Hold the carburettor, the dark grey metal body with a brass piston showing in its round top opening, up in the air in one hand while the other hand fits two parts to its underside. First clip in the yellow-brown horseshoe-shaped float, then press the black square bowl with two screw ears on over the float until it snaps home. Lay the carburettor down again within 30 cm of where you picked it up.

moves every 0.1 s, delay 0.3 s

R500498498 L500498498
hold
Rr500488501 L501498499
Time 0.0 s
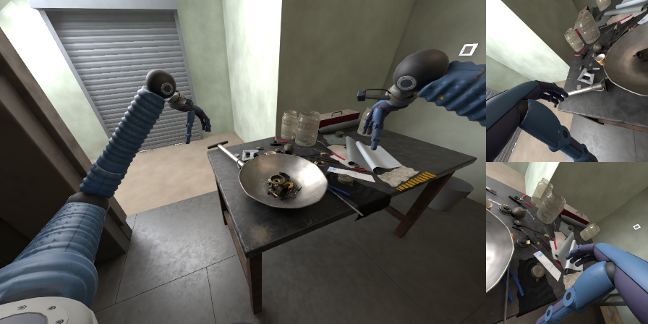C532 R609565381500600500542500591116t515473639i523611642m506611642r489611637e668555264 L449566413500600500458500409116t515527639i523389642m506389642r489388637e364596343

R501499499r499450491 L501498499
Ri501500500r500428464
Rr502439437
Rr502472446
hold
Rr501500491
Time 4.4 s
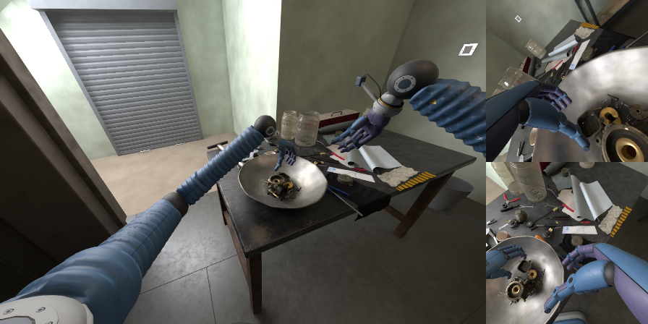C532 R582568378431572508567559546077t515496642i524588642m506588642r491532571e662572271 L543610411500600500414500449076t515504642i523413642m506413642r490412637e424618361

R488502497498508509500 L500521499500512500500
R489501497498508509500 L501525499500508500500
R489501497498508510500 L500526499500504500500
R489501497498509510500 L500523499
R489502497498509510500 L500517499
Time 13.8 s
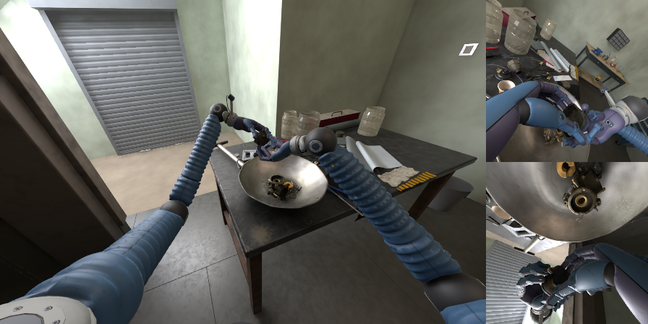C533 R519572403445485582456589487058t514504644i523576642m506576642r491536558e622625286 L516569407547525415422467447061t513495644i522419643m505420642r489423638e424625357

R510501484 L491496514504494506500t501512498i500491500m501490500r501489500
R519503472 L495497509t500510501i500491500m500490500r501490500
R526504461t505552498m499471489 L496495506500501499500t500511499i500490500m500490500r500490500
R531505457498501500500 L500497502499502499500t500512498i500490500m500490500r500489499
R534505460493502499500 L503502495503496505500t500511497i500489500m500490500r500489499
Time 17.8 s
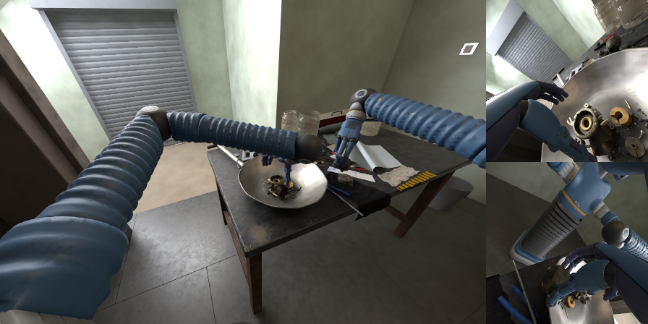C533 R593589383490599492434488426057t515505645i523577643m506577643r491536557e644553292 L532604388491598519544522413116t515527639i523389642m506389643r490388637e427539375

R500498499
hold
R499498499
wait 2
R500498499
hold
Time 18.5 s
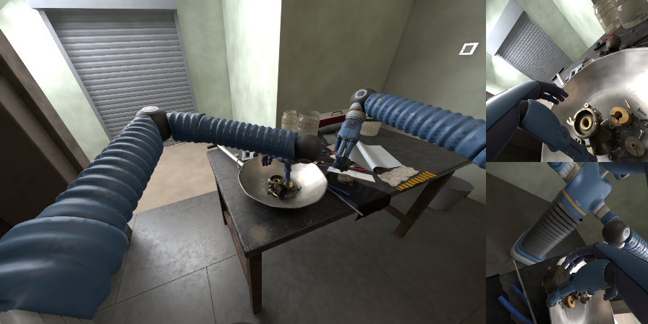C533 R593589383490599492434488426057t515505645i523577643m506577643r491536557e644553292 L532604388491598519544521413116t515527639i523389642m506389643r490388637e427540376

L500500499
R502499499498500500500e495499504 L500509499e505499499
R503499500497501500500e493495506 L500520498e508493500
Rt502548498i498470491 L500528498e513488499
R501498499 L500531498e516485499
L500528498e518486499
L500526498e512499501
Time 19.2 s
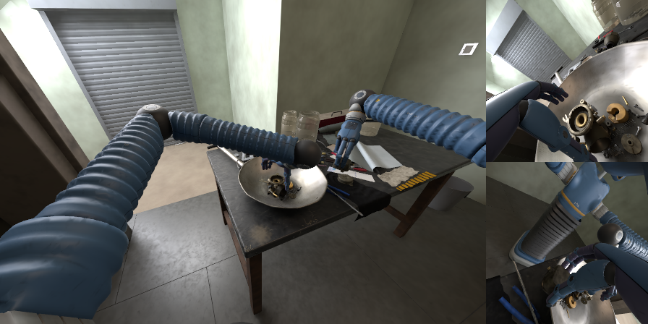C532 R594590384490599490433486427057t514505645i523577643m506577643r491536557e643552293 L532611388490598519544521413116t515527639i523389642m506389643r490388637e428538376

L501514500500500500500
L500509499
Rt505548499 L499505499
hold
hold
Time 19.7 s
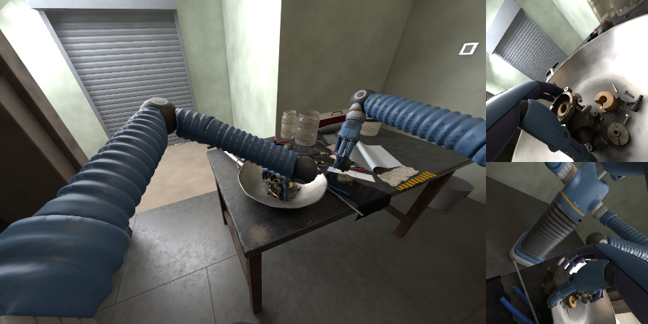C533 R594590384490599490433486427057t513504644i525577643m507577643r491536557e643552292 L532623388490598519544522413116t515527639i523389642m506389643r490388637e433533375

hold
hold
Rt506548499 Lt500499501i500502500m500501500r500502500
Lt500496502i500505500m500505500r500505500
Lr500505500
Lt500495502i501504500m500504500r500505500
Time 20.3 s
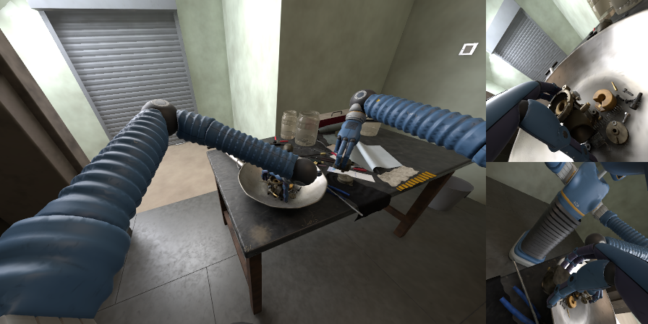C532 R594590384490599490433486427057t513504644i525576643m507577643r491536557e643552293 L532625388490598519544522413116t515527639i523389642m506389643r490389637e433535376

Li501504500m500504500r500505500
Lt500494501i500504500m500504500r500505500
Lt500496500i500504500m500504500r500505500
Lt500497500i500499500m500504500r500505500
Lt500497500m500505500r500505500
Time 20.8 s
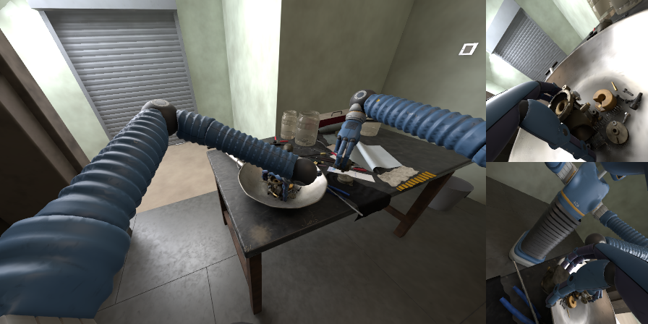C532 R594590384490599490433486427057t515504644i525577643m507577643r491536557e643552293 L532625388490598519544522413109t515520641i523396642m506396642r490397637e433535376

Lt500496500m500499500r500505500
Lr500505500
Lt500498502r500505500
Lt500497500r500505500
Lt500498501r500505500
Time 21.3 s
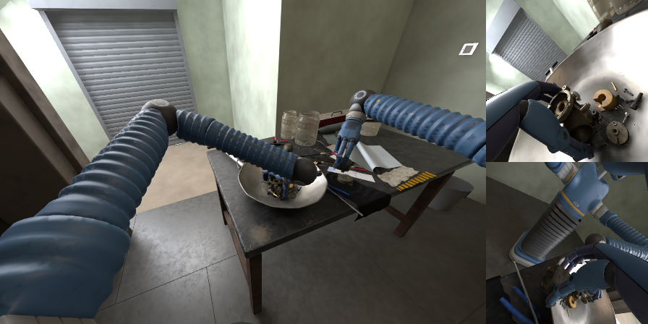C532 R594590384490599490433486427057t515504644i525577643m507577643r491536557e643552293 L531625388490598519544522413101t515513642i523396642m506399643r490405637e433535375

Lt500498499r500505500
Lt500497499r500505500
Lr500505500
Lt500500499r499500500
Lt500499500r500499500
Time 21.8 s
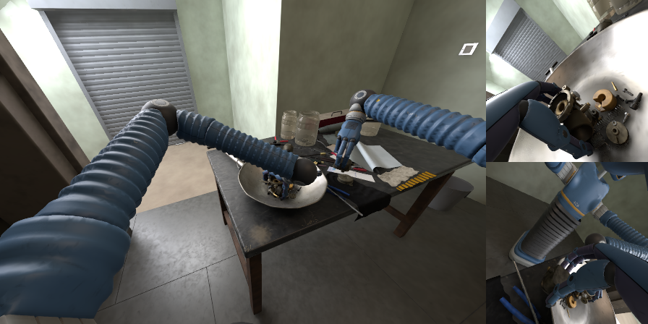C532 R594590384490599490433486427057t515504644i525577643m507577643r491536557e643552293 L532625388490598519544522413099t515510643i523396642m506397642r490412637e433535376

Lt500494505i499504501m500502500r500488500
Lt500474501i499517501m500509499
Lt502453496i498529500m500515499
L500499499t503446491i498532499m500517499
Li499532499r500504500
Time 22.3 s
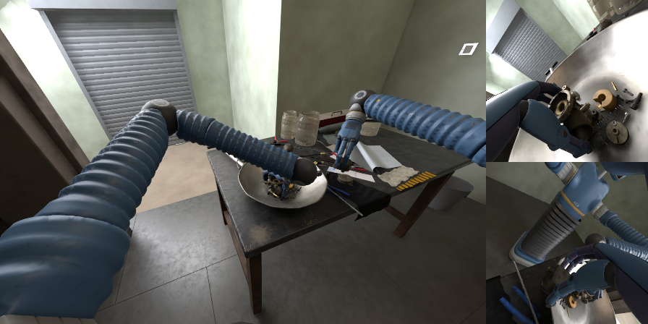C532 R594590384490599490433486427057t515504644i525577643m507577643r491536557e643552293 L532625388490598519544522413094t515507644i523397643m506398642r490406638e433535376

Lt505451492m498513500r500506500
Lr500501500
Lr500496500
hold
hold
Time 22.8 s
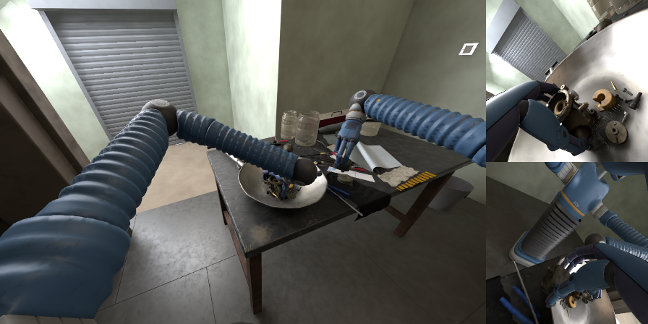C532 R594590384490599490433486427057t515504644i525577643m507577643r491536557e643552293 L532625388490598519544521413085t514502643i522400642m508403642r490406637e433535376

Lt506451492m497513499r500504500
Lr500506500
Li500531499r500501500
Lr500496500
hold
L500495499
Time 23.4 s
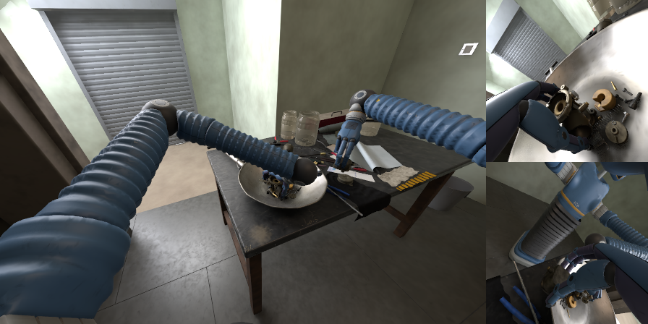C532 R594590384490599490433486427057t515504644i525577643m507577643r491536557e643552293 L532625388490598519544521413085t514501643i521400642m507403642r489405637e433535376

Rt504549499i496471491m498473490 L500488499m497513500r500504500
L499478499e499490499
L500468499t502458492m499513499r500501500e502472494
L500454499500500500500t502456492i500526499m499511499r500496500e499460491
L499447500498501499500e490465490
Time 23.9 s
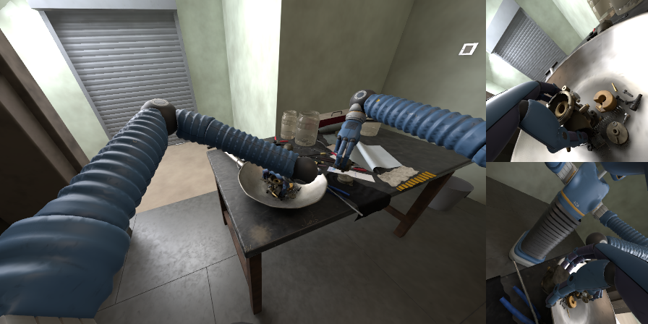C532 R594590384490599490433486427057t515504644i524577643m506577643r491536557e643552293 L532623388490598519544521413077t516494643i522402642m507403642r489403637e433534375

L496445505495501496500e476476491
L490459509490502493500r500505500e465493493
L488469514487503490500r500508500e458504494
Rt502549498m500473491 L487475516486503489500r500502500e458509494
L487480515485503489500r500495500e462511494
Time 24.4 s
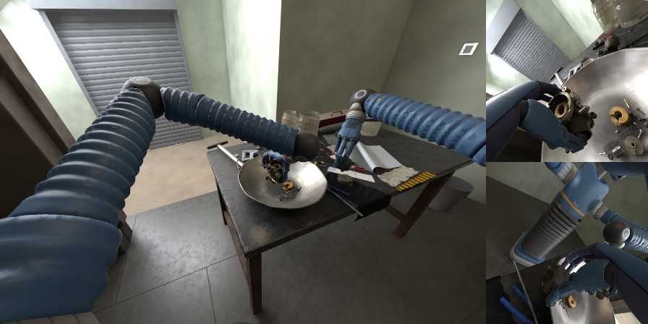C532 R594590384490599490433486427057t516505645i523577643m505576643r491536557e643552293 L531602389493599516544517412077t513496643i522405643m508404641r489401637e427518371

L488481515485504489500e465516495
R495498500e493496506 L489480515486503489500e469521496
R483503504e487488511 L488481514486503489500r500504500e472520496
R469507508e480482515 L488482514486503489500r500507500
R460509512e473489522 L488482515486503489500r500502500
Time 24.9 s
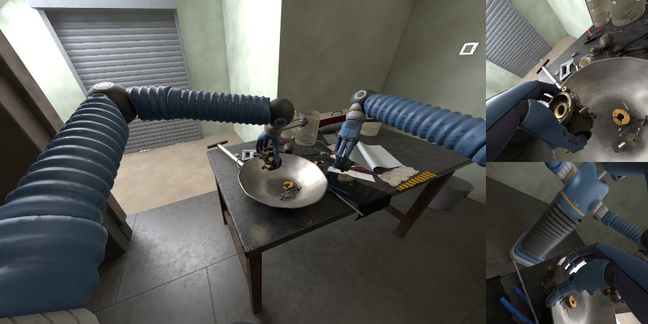C533 R594590384490599490433486427057t515504644i523577643m505577644r491536557e644552292 L526591395512599489539485409077t512496643i522404643m508403641r489402637e406522367

R455510513e470501524 L488482515486503489500r500496500
R454513513t502549498e468510526 L489484515486503489500
R455511514501499500500e467510523 L490482515486503489500
R454511514e464511524 L489482514486504489500r500502500
R453511513501500501500e463511524 L489483513486504489500r500505500
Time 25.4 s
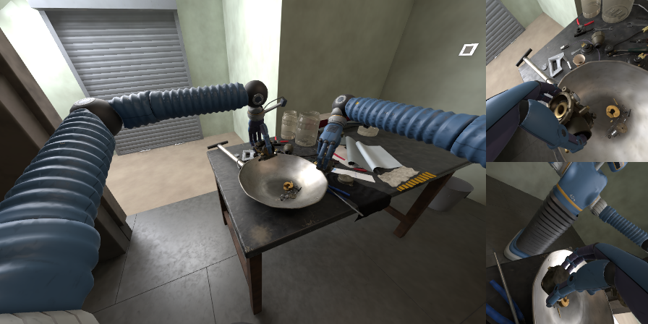C533 R577595389491599489433486427057t515504644i523577643m505577644r491536557e635546300 L521583402530588463528455415077t512495643i522404643m508403641r489405637e393530364

R453511513501500501500 L489483513486503489500r500503500
R454511513 L490484513486503490500r500497500
R454513513 L490485512487503491500
R459518512 L492487511489502491500
R467528509 L493488509490502492500r500503500
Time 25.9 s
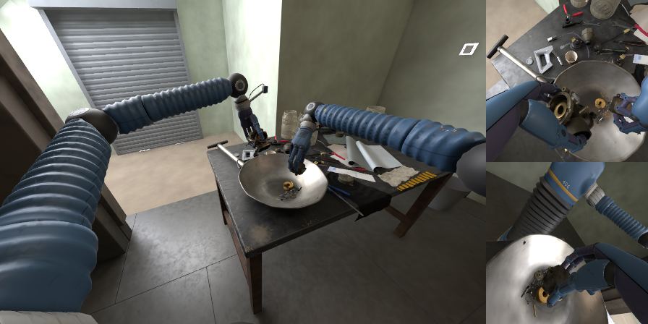C533 R553601397490599490434486426058t514505644i523577643m505577644r491536557e619550310 L516574409542568440511430429077t512495643i522404643m508403641r489406637e388536363

R479535505 L495489507492502494500r500506500
R491537502 L497491505493502495500r500503500
R499532499 L497492504494501496500r500496500
R500524498 L497493503495501496500
R500517498 L497494502497501497500
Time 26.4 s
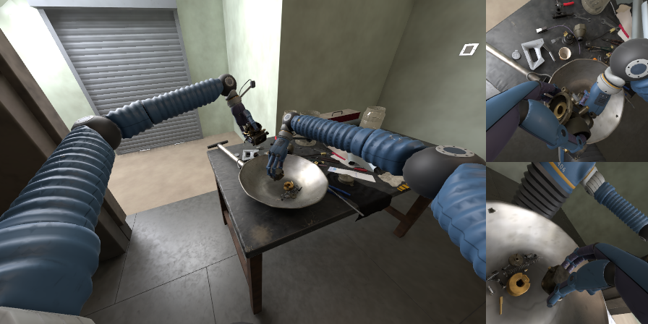C533 R534615403490599490434486426057t514505644i523578643m505577644r491536557e603557317 L512568414548547426497417445077t511495643i522404642m508403641r489405637e388541363

R500510498501500500500 Lr500505500
R501505498 L500496499r500508500
Lr500502500
Lr500495500
hold
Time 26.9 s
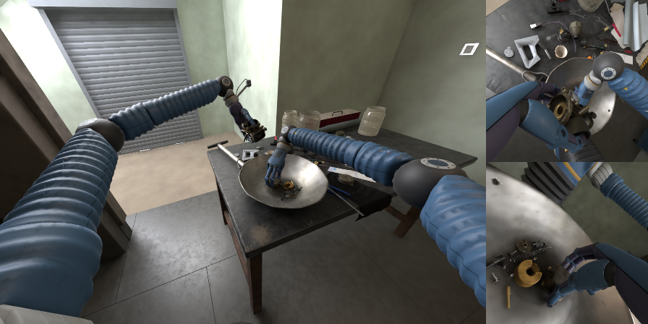C533 R533628403490599491434486426058t514505644i523578643m505577644r491536557e601564318 L510565416549538422490413451076t511495643i522404642m508403641r489403637e389543364

R500501498
Lr500504500
Lr500507500
Lr500502500
L501497498r500495500
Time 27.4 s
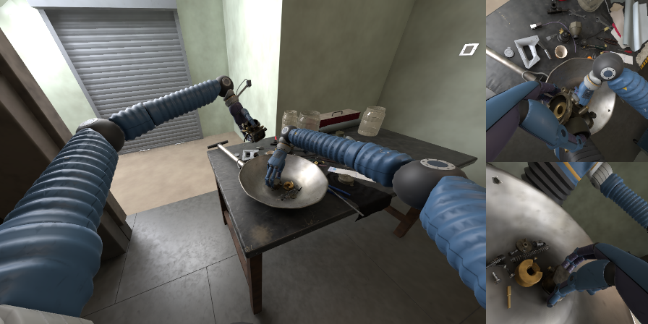C533 R533628403489599490434486426058t514505644i523578643m505577644r491536557e601565318 L510565416549538422490413451076t511494643i522404642m508402641r489402637e389543364

hold
L501496498
Lr500507500
hold
Rt502539501i498476494m500477492 Lr500501500
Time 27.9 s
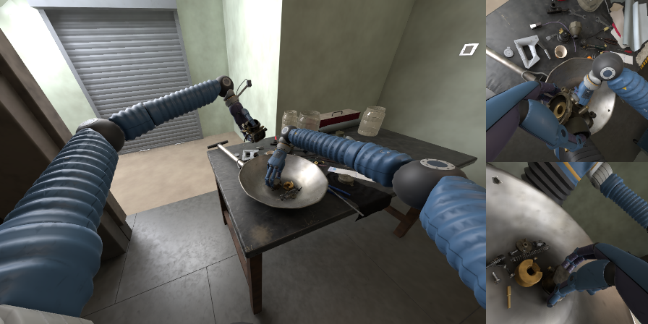C533 R533628403489599490434486426058t514505644i523578643m505577644r491536557e601565318 L511565416549538422491413451076t511494644i522404642m508402641r489401638e389543364

Rt500514502i499491499m500491498 Lr500494500
Rt500499500i500501500m500500501
Rm500501500
Ri500501500 Lr500507500
Rt500501500m500500499
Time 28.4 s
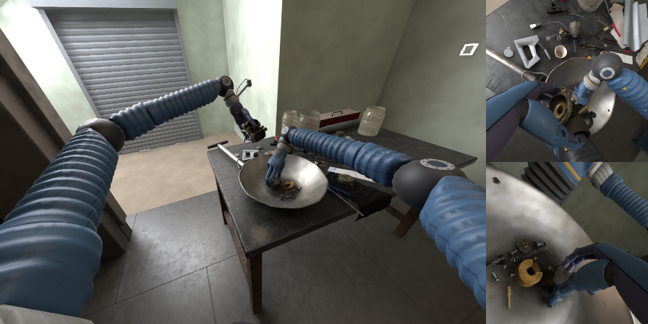C533 R533628403489599490434486426059t514504644i523578643m506578644r491536557e601565318 L511565416549538422491413451076t512493644i522403642m508402641r489403638e389543364

Rt500499500i500502500m500502500 Lr500502500
Rt501495499i500506499m500506499r500498503 Lm498514500r500494500
Rt501494499m500507499r500498506
Rt501494498i500502499m501503498r500498506
Rm501499499r500499507 Li499528499r500508500
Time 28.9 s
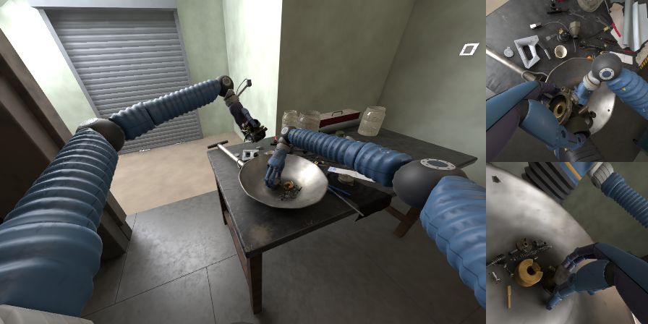C533 R533628403490599491434487426064t514501643i523581643m506581644r491536557e601565318 L511565416549538422490413451076t512493644i522403642m508402641r489407638e389543364

Rr500498506
Ri500499500r500498505 Lr500501500
Rr500499503 Lr500494500
R501497499
R501489499r500500501
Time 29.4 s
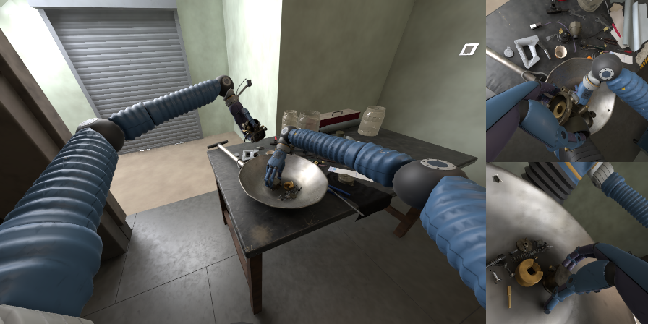C533 R533628403490599491434487426074t515496642i523585642m507585642r491532568e601565318 L511565415549538422491413451076t512493644i522403642m508401641r489407638e389543364

R501479498t500501500 Lt505461492r500508500
R503468497501501499500t500502500
R507462495502503498500t500503501 Lt505462493i499531499m498516499r500501500
R514470492504507495500 Lr500495500
R521486489506511492500t500501500
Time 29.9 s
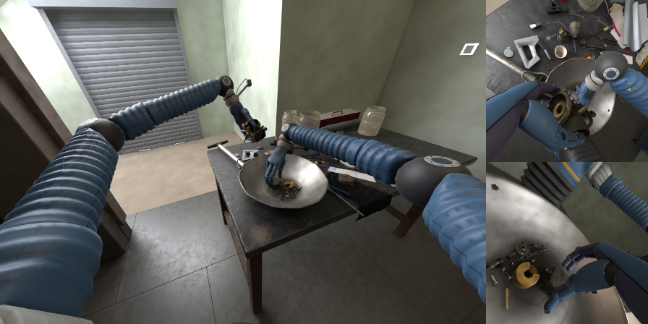C533 R533623403490599491434487426073t515496642i523584642m507584642r491531570e602563318 L511565415549538422490413451076t512492643i522401642m508401642r489406638e389543364

R523495488506512492500e529485486
R521496489506511493500 Lt503466495i499537499m498519499r500508500
R517496491505509494500 L500497499
R513497492504507495500 Lr500503500
R510497494502505497500 Lt503465494m498519498r500496500
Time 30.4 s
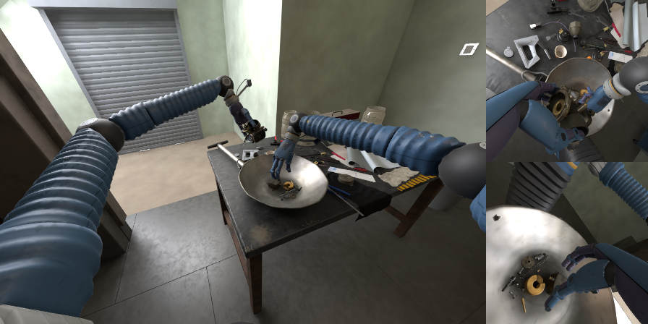C533 R543614400501600500422501437070t515499643i523584642m507584642r491531570e616552312 L511565415549538422491413451076t513488642i522396642m508398642r489402638e389543364

R507498496501503498500
R504498497501502499500 Lm498518498r500499500
R502498498 Lt504466495r501508500
Li499536499
Li499538499r500502500
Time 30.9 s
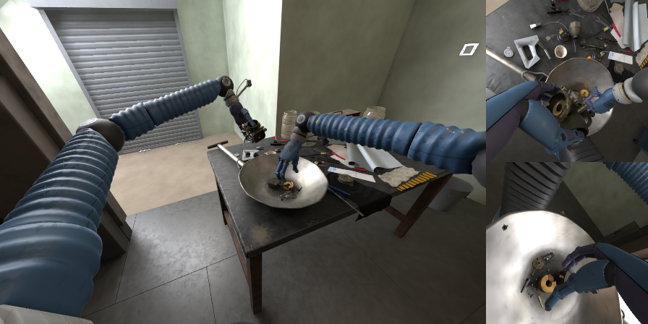C533 R548614397508600505417509445070t515499643i523584642m507584642r491531570e624547307 L511565416549538422490413451076t512489642i522397642m508399642r489402638e389543364

Lt504465494r500496500
R500500499500499500500t500503501i500497500m500497500
R500505499500497500500t500505501i500493500m500493500 Lr500501500
R501510499500496500500i500495500m500495500 Lt504466495i499537499r500508500
R501512499500497500500t500504500i500495500m500495500
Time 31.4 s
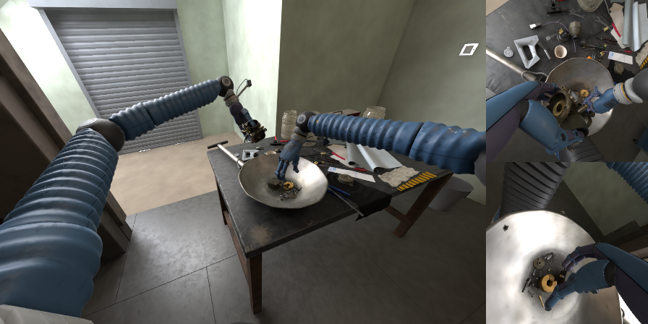C533 R549614397508599505417510446070t515499643i523584642m507584642r491531570e625547306 L511565416549538422490413451076t511489642i522397642m508399642r490402638e389543364

R500512498500498500500t500504500i500495500m500495500 Lr500501500
R500512498t499504500 Lr500496499
R501512499501499500500t500511502i500495499m500494498r500500499
R501511499t500501500i500499500m500499500r500500501 Lr500501500
R500511498i500501500r500500501 Lt505466495r500507500
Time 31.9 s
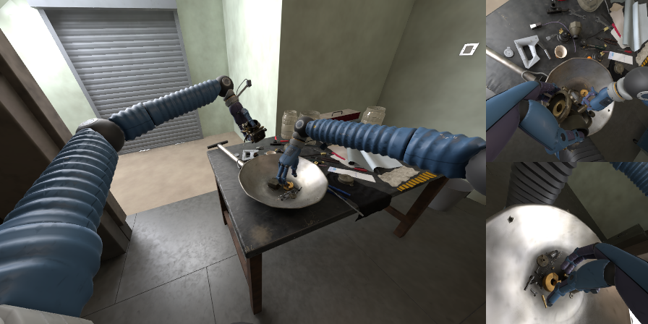C533 R549619397508600505419510442055t515506644i523576642m506576642r491531570e624550307 L511565416549538422491413451076t511490642i522398642m508399642r490404638e389543364

R500511498
R500508499m500501500 Lr500498500
R501503499500500500500r500500499
hold
Lr500503500
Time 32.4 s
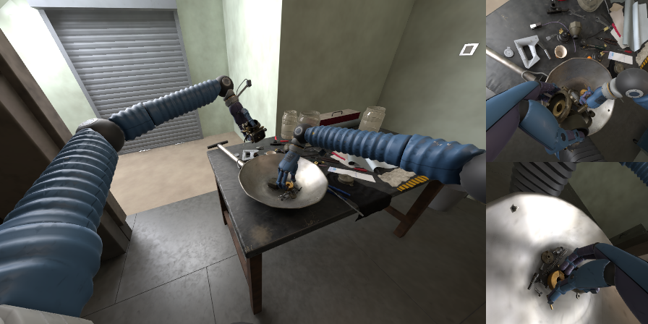C533 R549627397508599506420510441049t515509644i523574642m506573642r491531571e623554307 L511565416549538422490413451076t512490642i522398642m508399642r490404637e389543364

Lt504466495r500506500
Rt500501500i500499500m500498500 Lr500503500
Rt500505500i500496500m500495500 Lt504465494r500497500
Rt500508500i500492500m500492500
Rt500505500i500490500m500495500
Rt499505500i500496500m500495500 Lt504466495r500507500
Rt499503500i500496500m500496500
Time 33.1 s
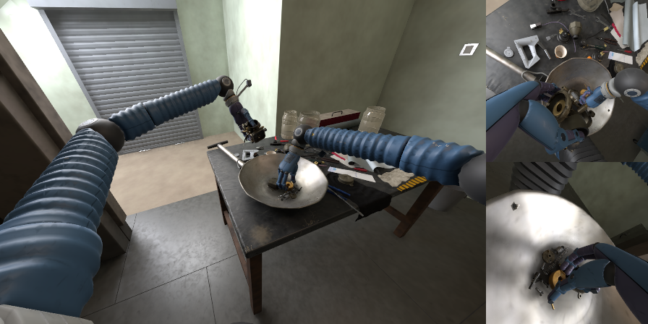C533 R549627398508599506420510441046t515511644i523573642m506572642r491531570e623554308 L511565416549538422490413451076t512489642i522398642m508399642r489403637e389543364

Rt500519501i499493498m500492497r500500499 Lr500502500
Rt502536498i498485495m499485494r500500496 Lt504465494m499518498r500496500
Rt503541495i498484493m499484492
Rt503534496i499485494m499485493r500500496 Lr500499500
R500497499t504530498i499485495m499485494r500501496 Lt504467495r500508500
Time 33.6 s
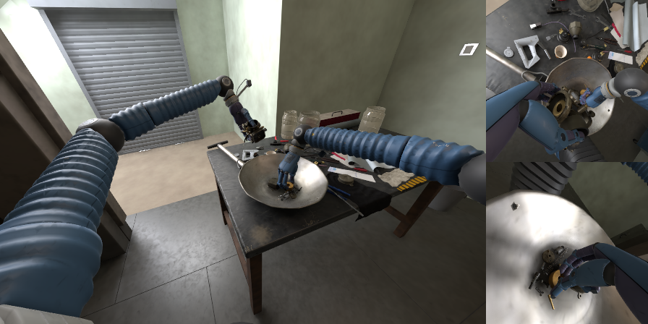C533 R549627398508599506420510441029t514520645i523564642m507564642r491531570e623554308 L511565416549538422490413451076t512490642i522398642m508399642r489404637e389543364

R500486499t504523500i499489497m499488496
R500473498t503515500i500493498m498492497r500501497 Lt504466495r500501500
R498463497504498498500t503511500i500495499m499494498r500501497 Lr500496500
R496462495508495496500t502511500i500493498r500501497
R494469495512492495500t502511500i500494498m499495498r500501497 Lr500501500
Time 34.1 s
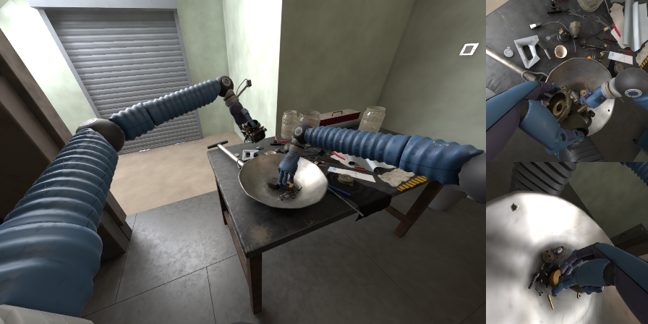C533 R549626398508599506420510441026t514523645i523564642m507564642r491532563e623553307 L511565416549538422491413451076t512489642i522398642m508399641r489404637e389543364

R493481494514491494500r500501498 Lt504466495i499536499r500508500
R493487494515491494500t501509501i500495499m499496499r500502498
R493488494515490494500t501509501i500496499m499497499 Li499537499r500498500
R493488494515490494500e502481495
R492488494515490494500t501512500i500494498m499495498e502482495 Le503500501
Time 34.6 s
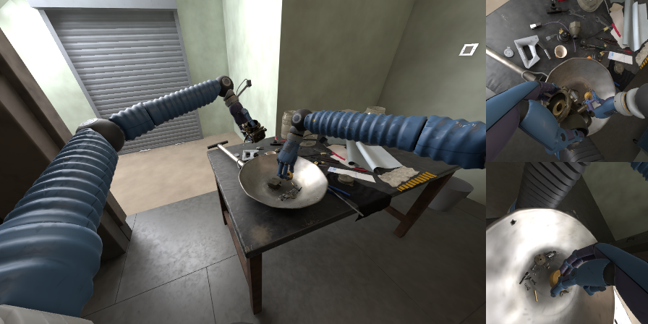C533 R547611397514596522427525436027t515521645i523564642m507563642r491534559e626541305 L511565416549538422490413451076t511489642i522398642m508399641r489403637e389544364

R493488494515490494500t501517499i499492497m499493497 Li499536499m498518498r500505500
R493490493515490494500t501518499i499491497m499492497 Lt505466495r500507500
R494489494515491494500i499492498 Lr500503500
R494489494515491493500t502513500i500494498m500494498 Lr500497500
R493489494516490493500t502510501i500496499m500496499
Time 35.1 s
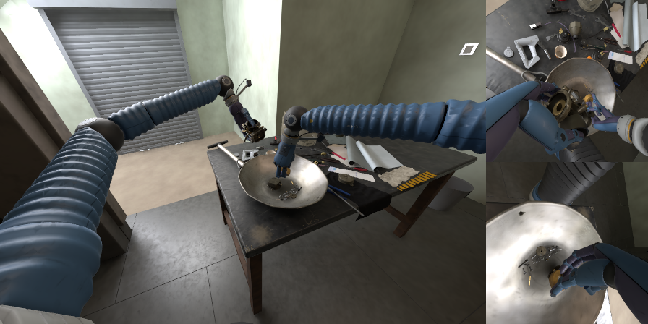C533 R543605396517586548441548435028t515521645i523564642m506564642r491536558e629531301 L511565416549538422490413451076t511489642i522397642m509399641r489402638e389543364

R493490494516490494500t501507501i501497499m499497499 Lt505465495r501500500
R494490494515490494500t500505500m499498499 Lt505466495r500508500
R495489495515490494500t500506500i500496499m499497499
R495490495515490494500t501511500i500494498m499495498r500500501 Lr500499500
R495490495515491493500t501512500 Lt504465494r500496500
